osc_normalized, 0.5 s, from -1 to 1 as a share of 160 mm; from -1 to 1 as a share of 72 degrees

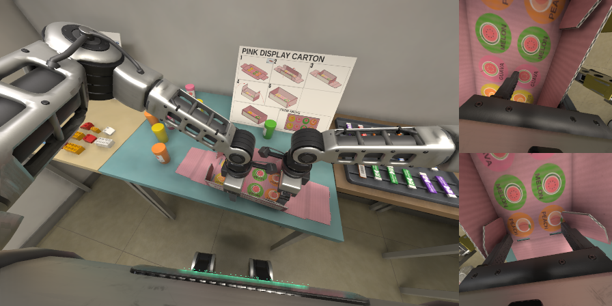R 343 -136 23, 1 -1 -100, 97 -23 1, 99. L 334 7 15, 1 0 -100, -97 23 -1, 65. Base. Head 6 52. Camera 113 8 480, 61 6 -79, 10 -99 0

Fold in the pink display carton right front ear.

[-0.001, 0.007, -0.001, 0.000, 0.000, 0.000, -0.95, 0.000, 0.000, 0.000, 0.000, 0.000, 0.000, -0.19, 0.000, 0.000, 0.000, 0.000, 0.000]
